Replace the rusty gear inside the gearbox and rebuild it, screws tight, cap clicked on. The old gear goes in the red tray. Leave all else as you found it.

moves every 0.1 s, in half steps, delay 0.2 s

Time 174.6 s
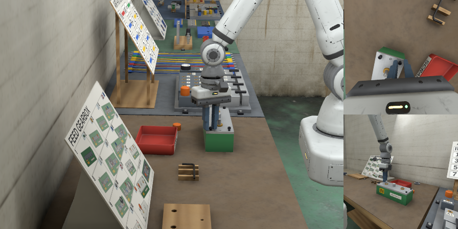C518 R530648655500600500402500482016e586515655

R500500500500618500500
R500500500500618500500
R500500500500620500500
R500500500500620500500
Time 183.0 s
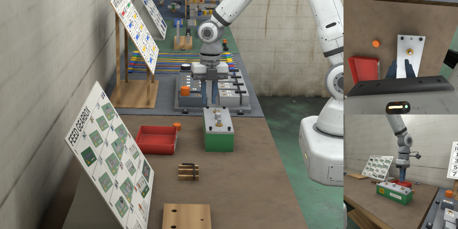C518 R531640694500600499600500492021e591515669

R502506532502610500500
R500506532500610500500
R500508532500612500500
R502510532500610500500
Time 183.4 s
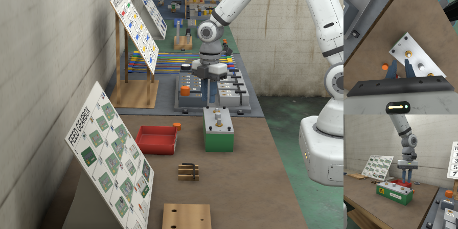C518 R531641701500600500560500420021e589516673

R502514528500602500500
R502516524500590500500
R500514514502562500500
R500512506502534500500
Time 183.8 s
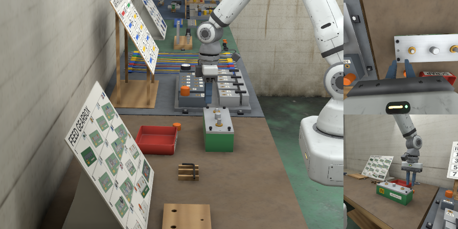C518 R531644707500600499488499401021e587518676

R500506502500514500500
R500502502
hold
hold
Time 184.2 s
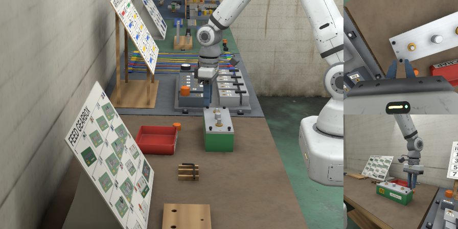C518 R531645708500600500472500404021e586519677

hold
R500502500
R500506498
R500512498
R500516498
R500512500
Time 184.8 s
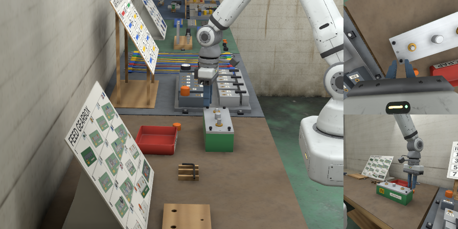C518 R531646708500600500472500404021e585519678

R500508500
hold
hold
R500500500500500500478
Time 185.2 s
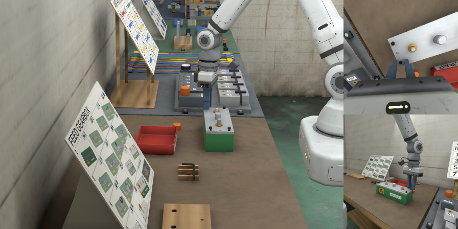C518 R531649708500600500472500404021e584520678

hold
hold
hold
hold
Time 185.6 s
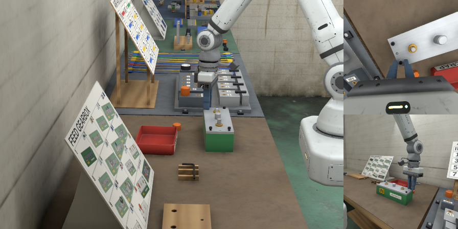C518 R531649708500600500472500404010e584520678

hold
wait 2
R500500500500450500500
R500500500500400500500
R500500500500382500500
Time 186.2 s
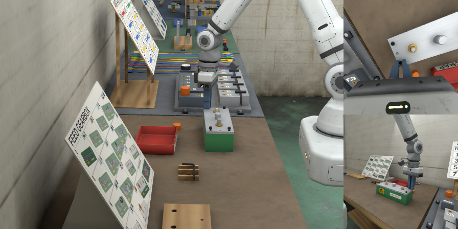C518 R531649708500600500477500403009e584520678

R500500500500382500500
R500500500500382500500
R500500502500382500500
R500500502500380500500
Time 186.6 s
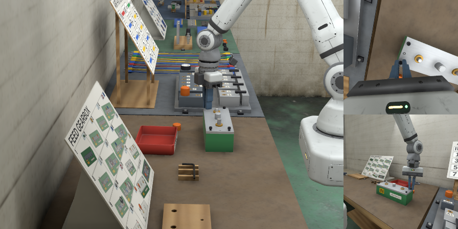C518 R531649707500600500560500420008e584520678

R500500502500380500500
R498500502500382500500
R498500502500382500500
R498500502500382500500
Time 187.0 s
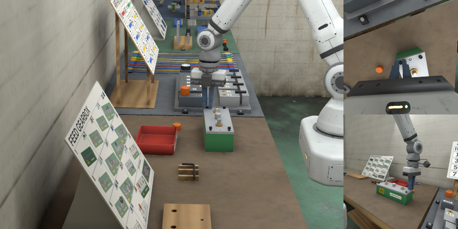C518 R531649707500600500600500498008e584520678

R498500502500382500500
R496500502500382502500
R496500502500380502500
R496500502500380500500
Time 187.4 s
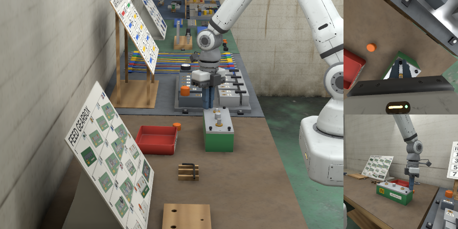C518 R531649707501600500565500576008e584520678

R496500502500382500500
R496500500500382502500
R496500500500382502500
R496500500500382502500
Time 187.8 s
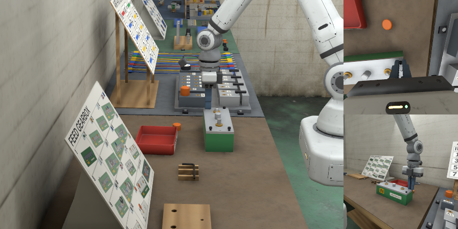C518 R532649708501600500481501598008e584520678

R496500500500380502500
R496500498500380502500
R496500498500382500500
R498500498500382500500
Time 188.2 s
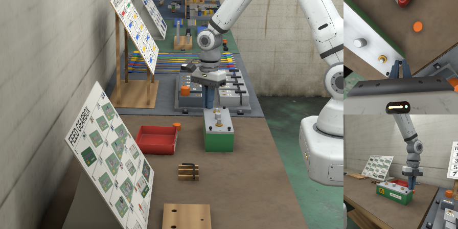C518 R531649708500600500411500546008e584520678

R498500498500382502500
R498500498500382502500
R498500498500388500500
R498500498500430500500
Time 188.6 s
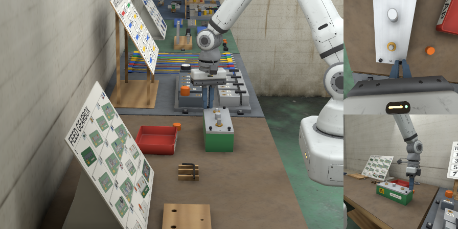C518 R531649708500600500409500460008e584520678

R500500498498476500500
hold
R500500498500500500500
hold
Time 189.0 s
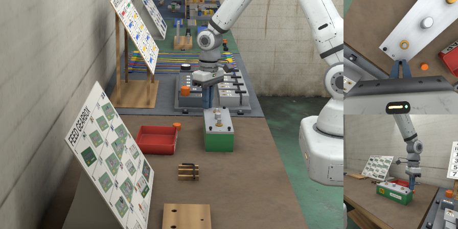C518 R531649708500600500433500425008e584520678

hold
R500500498500550500510
R500500498500600500507
R500500498498620500500
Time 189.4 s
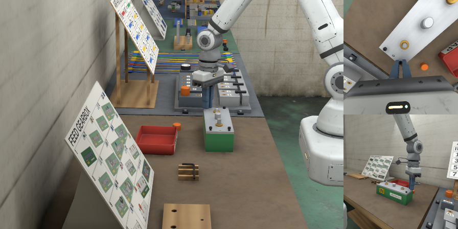C518 R531649708500600500430500428008e584520678

R500500500500620500500
R500500502500618500500
R500500500500618500500
R500500500500620500500
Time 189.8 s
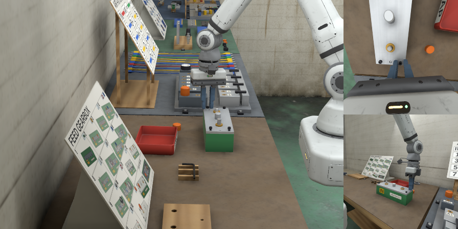C518 R531649708500600500400500508015e584520678

R500500500500620500500
R500498500500618500500
R500498500500618500500
R500500500500618500500
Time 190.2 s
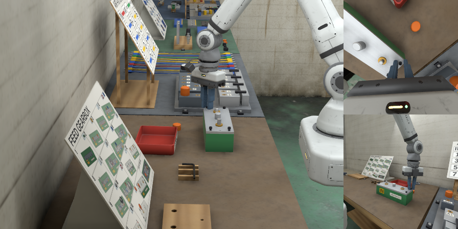C518 R531649708500600500445500583015e584520678

R500500500500618500500
R500500500500620500500
R500500500500620500500
R500500500500618500500
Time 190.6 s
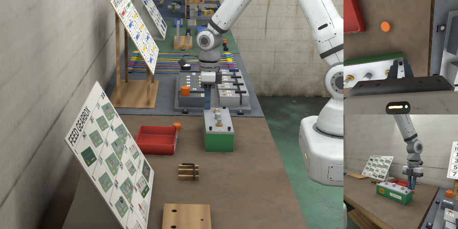C518 R531649708500600500530500595015e584520678

R500500500500618500500
R500500500500618500500
R500498500500618500500
R500498500500620502500
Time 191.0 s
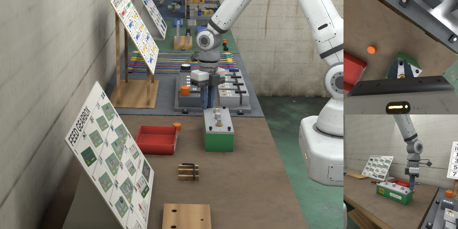C518 R531649708500600500593500536015e584520678

R500500500500620502500
R502500500500618500500
R500500500500618500500
R500500500500618500500
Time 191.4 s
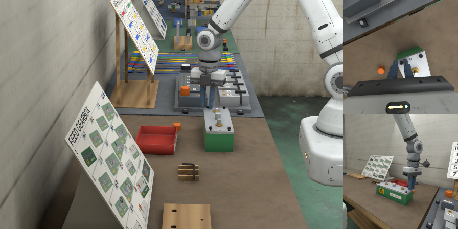C518 R531649708500600500586500449015e584520678

R500500500500618500500
R500500500500618500500
R500500500500602500484
R500500500500520500500
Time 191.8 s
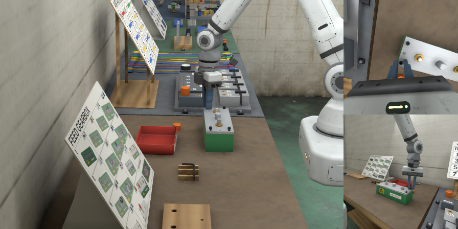C518 R531649708500600500515500401015e584520678

R500498500500432500500
R500498500500390500500
R502498500500382500500
R502498502500380500500
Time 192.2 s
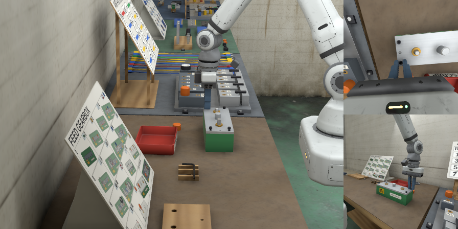C518 R531649708500600500519500402009e584520678

R500498502500380500500
R500498502500380500500
R500498502500380500500
R500498504500382500500
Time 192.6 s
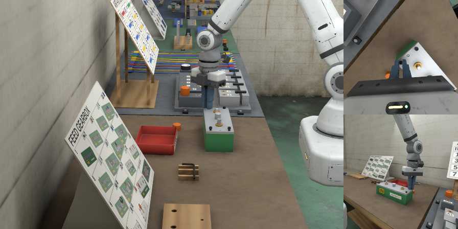C518 R531649707500600500589500454008e584520678

R498498504500382502500
R498498504500380502500
R496498504502380502500
R496498504502382500500
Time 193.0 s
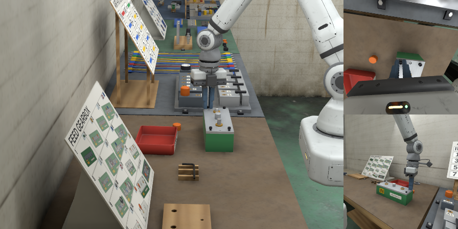C518 R531649707500600499591500541008e584520678

R496498502502382500500
R496498502500380502500
R494498502500380502500
R494498500500382502500
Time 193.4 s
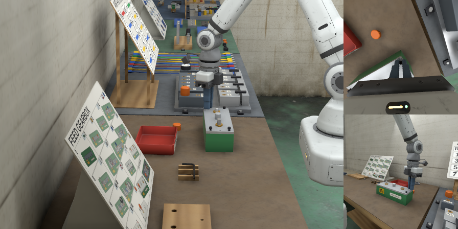C518 R532649708501600500525500597008e584520678

R494498500500382502500
R494498500500380502500
R496498498500380502500
R496498498500382502500
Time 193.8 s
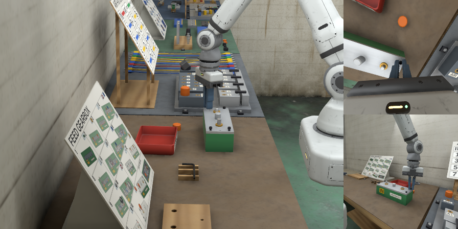C518 R532649708501600500440501580008e584520678

R496498498500382502500
R496498498500380500500
R498498498500380500500
R498498498498380500500
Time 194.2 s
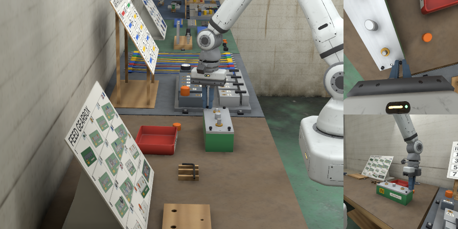C518 R531649708500600500400500503008e584520678

R498498498498390500500
R500498498500432500500
R500498498500476502500
hold
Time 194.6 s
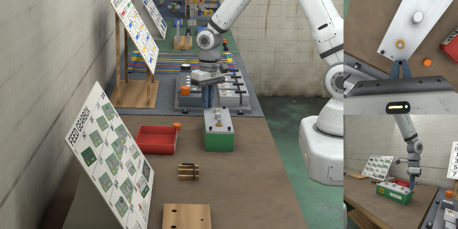C518 R531649708500600500430500429008e584520678

R500498498500500500500
hold
hold
R500500498498550500510
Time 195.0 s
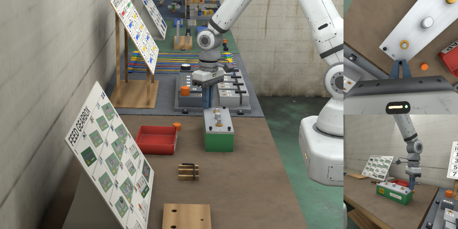C518 R531649708500600501433500425008e584520678

R500500498498600500507
R500498498500618500500
R500498500500620500500
R500500500500620500500
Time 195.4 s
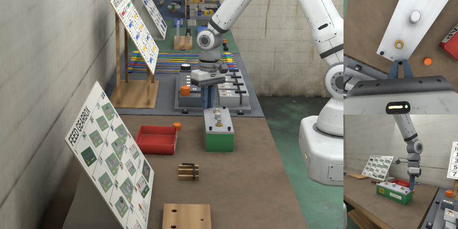C518 R531649708500600500407500464016e584520678

R500500500500620500500
R500500500500618500500
R502500500500618500500
R502500500500618500500
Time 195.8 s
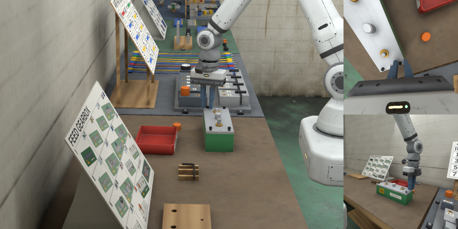C518 R531649708500600500414500551015e584520678

R500500500500618500500
R500500500500618500500
R500500500500620500500
R500500500500620500500
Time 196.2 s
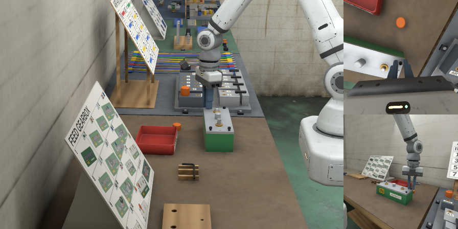C518 R531649708500600500486500599015e584520678

R500498500500618500500
R500498500500618500500
R500500500500618502500
R500500500500618502500
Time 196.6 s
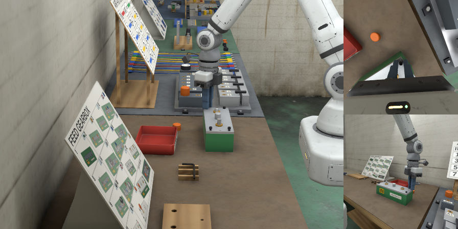C518 R531648708500600500569499573015e584520678

R500500500498620500500
R500500500498620500500
R500500500500618500500
R500498500500618500500
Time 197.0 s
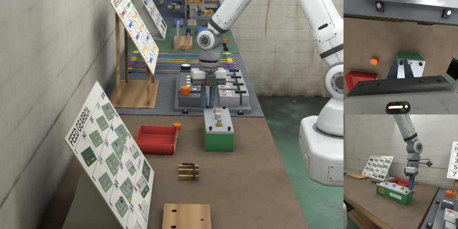C518 R531649708500600500600500492015e584520678

R500498500500618500500
R500500500500618500500
R500500500500618500500
R500500500500620500500
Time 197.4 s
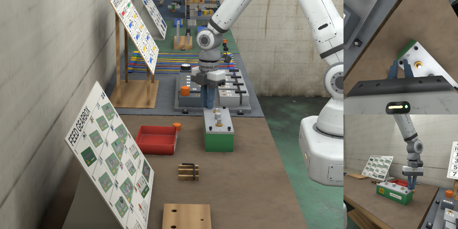C518 R531648708500600500556500417015e584520678

R500500500500604500484
R500500500500518500500
R502500500500430500500
R502500500502390500500
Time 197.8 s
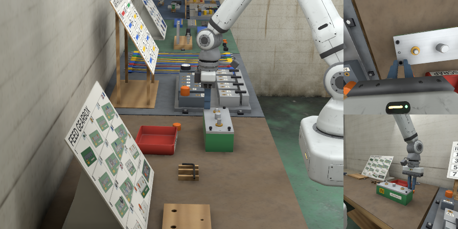C518 R531649708500600500484500401011e584520678

R502500500502382500500
R502500502500380500500
R500500502500380500500
R500500502500380500500
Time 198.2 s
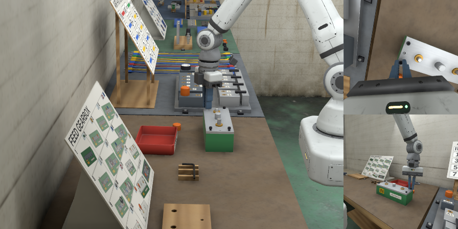C518 R531649707500600500560500420009e584520678

R500500502500380500500
R500500504502380500500
R498500504502380500500
R498500504500380500500
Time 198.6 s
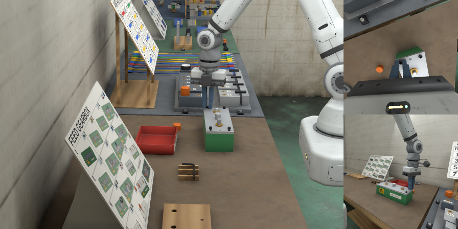C518 R531649707500600499600500497009e584520678

R496500504500382500500
R496500504502382502500
R496500502502380502500
R496500502500380502500
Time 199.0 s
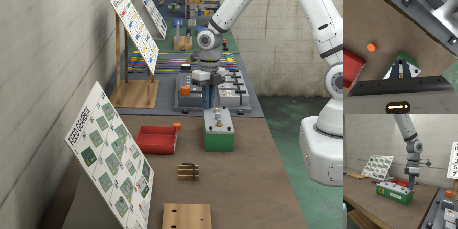C518 R532648707501600499565500576009e584520678

R494500502500380500500
R494500500500380500500
R494500500500380502500
R494500500500380502500
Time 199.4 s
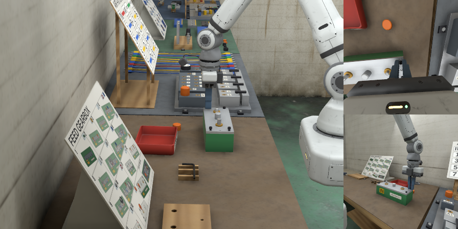C518 R532648708501600500481500598009e584520678

R496500498500382502500
R496500498500382502500
R496500498500380502500
R496500498500380500500
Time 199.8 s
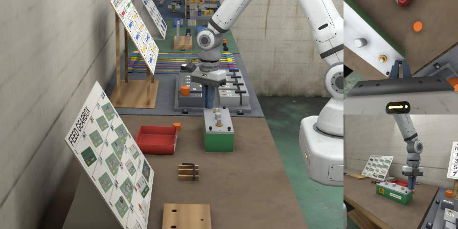C518 R531648708501600500411500547009e584520678

R498500496498380500500
R498500496498380500500
R498500498500388500500
R500500498500430500500
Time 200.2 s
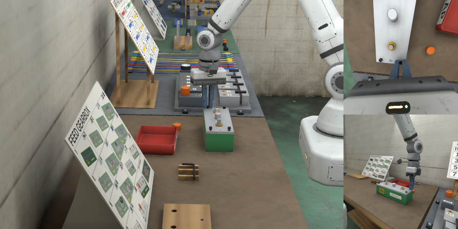C518 R531648708500600500409501459009e584520678

R500500498
R500500498498496500500
hold
hold
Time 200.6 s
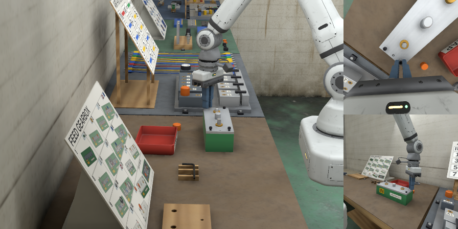C518 R531648708500600501433501426009e584520678

R500500498500550500510
R500500498500600500507
R500500498500618502500
R500500500500620502500
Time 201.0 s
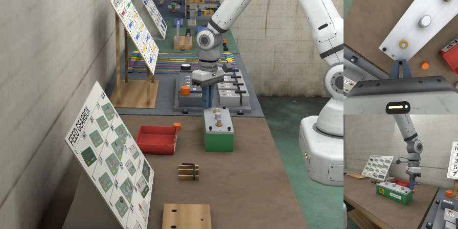C518 R531648708500600500417501444014e584520678

R500498500500620500500
R500498500500618500500
R500500500500618500500
R500500500498618500500
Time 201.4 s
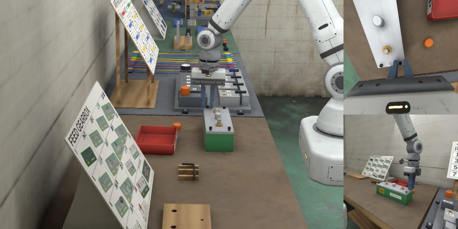C518 R531648708500600500405500531016e584519678

R500500500498618500500
R500500500500618500500
R502500500500620500500
R500500500500620500500
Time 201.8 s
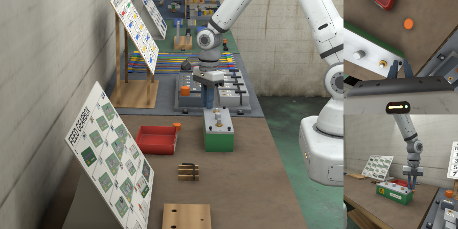C518 R531648708500600500464500593016e584520678

R500500500500618500500
R500500500500618500500
R500498500500618500500
R500498500500618500500
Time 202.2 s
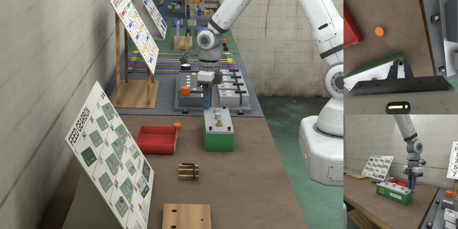C518 R531648708500600500551500586016e584520678

R500500500500618500500
R500500500500620500500
R500500500500620500500
R500500500500618502500
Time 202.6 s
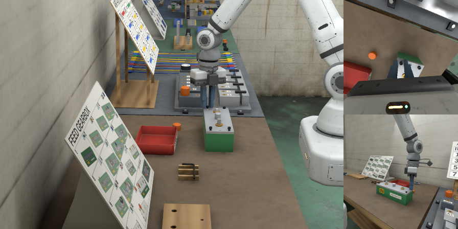C518 R531648708500600500599500515016e584520678

R500500500500618502500
R502500500500618500500
R500500500500618500500
R500500500500620500500
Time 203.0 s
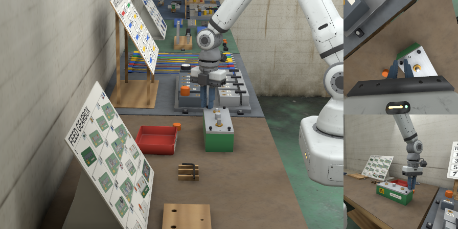C518 R531648708500600500573500432016e584520678

R500498500500620500500
R500498500500602500484
R500500500500518500500
R500500500500430500500
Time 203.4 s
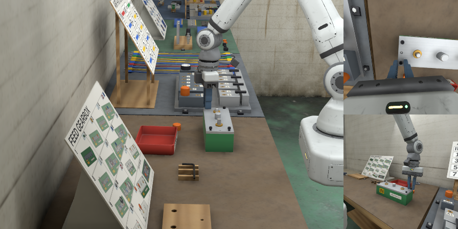C518 R531648708500600500493500400016e584520678

R500500500500390500500
R500500500500382500500
R500500500500380500500
R500500502500380500500
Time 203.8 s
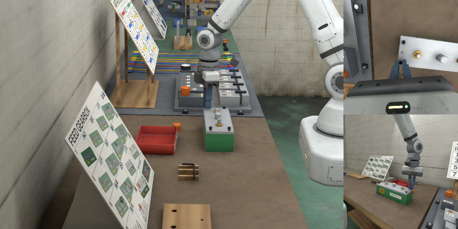C518 R531648707500600500541500409008e584520678

R500500502500382500500
R500500502500382500500
R500500502500382500500
R498500502500382500500
